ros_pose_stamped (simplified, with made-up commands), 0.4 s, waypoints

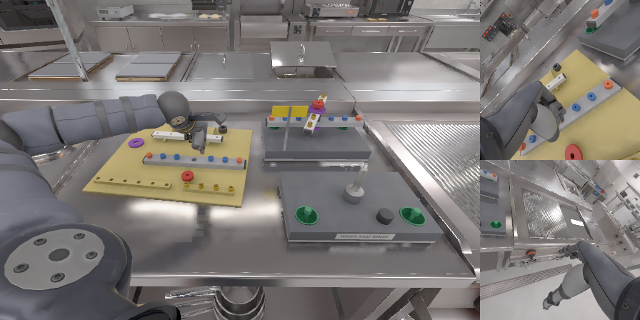R 458 -328 351, 0 0 -100, 100 0 0, 96, tips 15 -12 123, 21 106 124, 4 106 125, -13 107 122, -28 104 102. L 466 525 64, 0 0 -100, -84 -55 0, 0, tips 21 -44 80, 17 -47 124, 6 -44 75, -10 -40 66, -23 -38 59. Base. Head 41 39. Camera 115 57 500, 58 51 -64, 66 -75 0
right_pose: {position: {x: 0.4583, y: -0.3281, z: 0.3506}, orientation: {x: -0.707, y: -0.707, z: 0.000, w: 0.000}}
right_gripper: {position: 0.0960}
right_thumb: {thumb_x: 0.0149, thumb_y: -0.0120, thumb_z: 0.1231}
right_index: {index_x: 0.0211, index_y: 0.1056, index_z: 0.1242}
right_middle: {middle_x: 0.0039, middle_y: 0.1063, middle_z: 0.1253}
right_ring: {ring_x: -0.0126, ring_y: 0.1067, ring_z: 0.1216}
right_little: {little_x: -0.0281, little_y: 0.1044, little_z: 0.1022}
left_pose: {position: {x: 0.4657, y: 0.5250, z: 0.0641}, orientation: {x: 0.879, y: -0.476, z: -0.002, w: 0.001}}
left_gripper: {position: 0.0000}
left_thumb: {thumb_x: 0.0212, thumb_y: -0.0439, thumb_z: 0.0803}
left_index: {index_x: 0.0174, index_y: -0.0468, index_z: 0.1239}
left_middle: {middle_x: 0.0059, middle_y: -0.0437, middle_z: 0.0746}
left_ring: {ring_x: -0.0100, ring_y: -0.0398, ring_z: 0.0659}
left_little: {little_x: -0.0226, little_y: -0.0384, little_z: 0.0594}
base: {forward: 0.0000, left: 0.0000, turn_left: 0.000}
head: {pan: 0.723, tilt: 0.689}

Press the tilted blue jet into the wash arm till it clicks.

right_pose: {position: {x: 0.4579, y: -0.3285, z: 0.3504}, orientation: {x: -0.707, y: -0.707, z: 0.000, w: 0.000}}
left_pose: {position: {x: 0.4671, y: 0.5220, z: 0.0541}, orientation: {x: 0.878, y: -0.478, z: -0.002, w: 0.001}}
left_thumb: {thumb_x: 0.0216, thumb_y: -0.0443, thumb_z: 0.0806}
left_index: {index_x: 0.0174, index_y: -0.0452, index_z: 0.1240}
left_middle: {middle_x: 0.0058, middle_y: -0.0434, middle_z: 0.0748}
left_ring: {ring_x: -0.0100, ring_y: -0.0395, ring_z: 0.0665}
left_little: {little_x: -0.0226, little_y: -0.0384, little_z: 0.0593}
